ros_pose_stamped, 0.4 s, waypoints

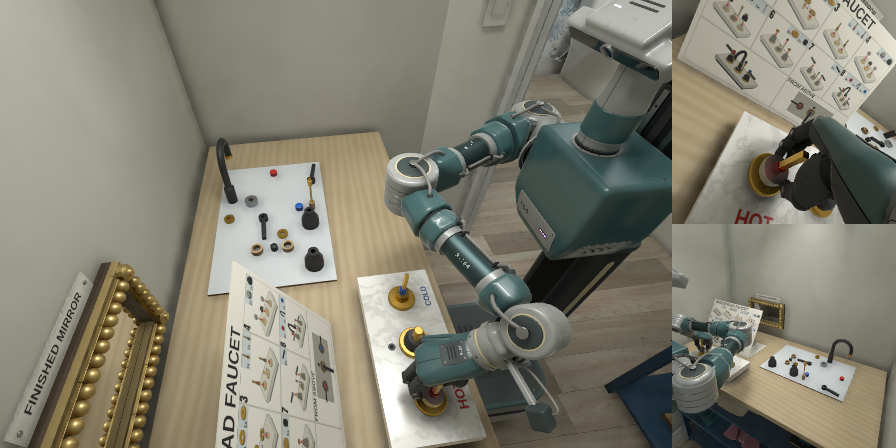R 395 284 82, 3 2 -100, 99 -15 2, 16, tips 2 31 122, 23 65 125, 6 60 123, -10 43 56, -22 42 51. Base. Camera 566 456 717, -7 -67 -74, -99 12 -2
pose: {position: {x: 0.3951, y: 0.2843, z: 0.0817}, orientation: {x: 0.757, y: 0.653, z: 0.016, w: 0.001}}
gripper: {position: 0.0163}
thumb: {thumb_x: 0.0017, thumb_y: 0.0310, thumb_z: 0.1218}
index: {index_x: 0.0233, index_y: 0.0647, index_z: 0.1247}
middle: {middle_x: 0.0058, middle_y: 0.0600, middle_z: 0.1232}
ring: {ring_x: -0.0100, ring_y: 0.0430, ring_z: 0.0559}
little: {little_x: -0.0220, little_y: 0.0421, little_z: 0.0508}
base: {forward: 0.0000, left: 0.0000, turn_left: 0.000}

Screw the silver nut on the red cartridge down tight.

pose: {position: {x: 0.3934, y: 0.2907, z: 0.0826}, orientation: {x: 0.756, y: 0.654, z: 0.015, w: -0.003}}
gripper: {position: 0.0411}
thumb: {thumb_x: 0.0146, thumb_y: 0.0179, thumb_z: 0.1241}
index: {index_x: 0.0242, index_y: 0.0757, index_z: 0.1251}
middle: {middle_x: 0.0058, middle_y: 0.0760, middle_z: 0.1247}
ring: {ring_x: -0.0099, ring_y: 0.0406, ring_z: 0.0628}
little: {little_x: -0.0210, little_y: 0.0392, little_z: 0.0568}
base: {forward: 0.0000, left: 0.0005, turn_left: 0.003}
